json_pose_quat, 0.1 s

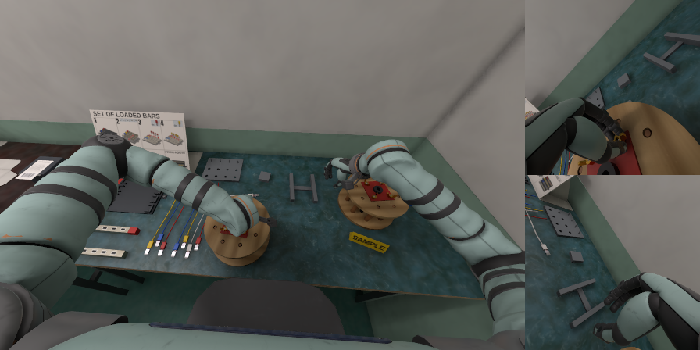R 439 -201 222, 0 0 -100, 94 34 0, 26, tips 13 20 104, 20 59 105, 6 58 105. L 358 65 128, -1 0 -100, -99 -13 1, 6, tips 13 -30 104, 19 -47 105, 5 -49 105. Base. Head 3 49. Camera 80 3 660, 65 3 -76, 5 -100 0
{"right": {"position": [0.439, -0.201, 0.222], "rotation": [0.000, 0.574, 0.819, 0.000], "gripper": 0.026, "thumb": [0.013, 0.020, 0.104], "index": [0.020, 0.059, 0.105], "middle": [0.006, 0.058, 0.105]}, "left": {"position": [0.358, 0.065, 0.128], "rotation": [0.004, 0.752, -0.659, -0.002], "gripper": 0.006, "thumb": [0.013, -0.030, 0.104], "index": [0.019, -0.047, 0.105], "middle": [0.005, -0.049, 0.105]}, "base": [0.000, 0.000, 0.000], "head": [0.052, 0.848]}

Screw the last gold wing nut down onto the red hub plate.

{"right": {"thumb": [0.014, 0.020, 0.104]}, "left": {"position": [0.359, 0.066, 0.132], "rotation": [0.052, 0.696, -0.713, -0.059], "gripper": 0.005, "thumb": [0.013, -0.029, 0.104]}}
